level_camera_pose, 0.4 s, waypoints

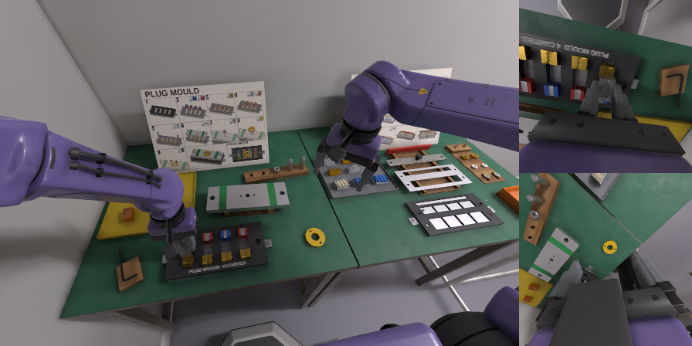R 189 375 329, 0 100 1, 86 0 -51, 94. L -193 528 223, 1 100 -10, -99 0 -16, 26. Base. Camera 596, 0 74 67, 100 0 0
R547594332500600501586500449094 L452632306501600490401500484026 B500500500

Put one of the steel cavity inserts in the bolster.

R547594332500600500586500449094 L453633307501600491401500485000
